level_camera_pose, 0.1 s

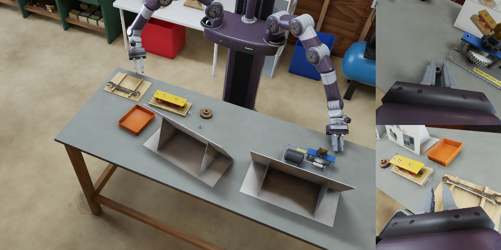R -258 1340 1547, 15 58 -80, -98 -1 -19, 23. L 758 1427 1073, 1 53 -85, -100 0 -1, 18. Base. Camera 1452, 1 76 65, 100 -1 0
R435835637515558420402499481023 L689857518501553415400500499018 B500500500

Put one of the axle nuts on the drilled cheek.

L688849519499554416400500501000
